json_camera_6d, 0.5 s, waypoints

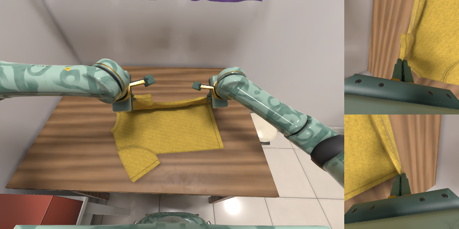R 161 -74 616, -4 5 100, -8 -100 5, 2. L -148 -60 513, -5 4 100, 8 100 -4, 3. Base. Head 0 54. Camera 560, 0 -58 -81
{"right": {"position": [0.161, -0.074, 0.616], "rotation": [-0.997, 0.073, -0.039, -0.075, -0.996, 0.051], "gripper": 0.002}, "left": {"position": [-0.148, -0.060, 0.513], "rotation": [0.996, -0.074, 0.050, 0.075, 0.996, -0.038], "gripper": 0.003}, "base": [0.000, 0.000, 0.000], "head": [0.002, 0.951]}

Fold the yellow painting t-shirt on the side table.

{"right": {"position": [0.163, -0.051, 0.621], "rotation": [-0.996, 0.074, -0.039, -0.066, -0.980, -0.188], "gripper": 0.003}, "left": {"position": [-0.144, 0.001, 0.526], "rotation": [0.996, -0.075, 0.048, 0.065, 0.980, 0.189], "gripper": 0.004}, "base": [0.000, 0.000, 0.000], "head": [0.002, 0.951]}
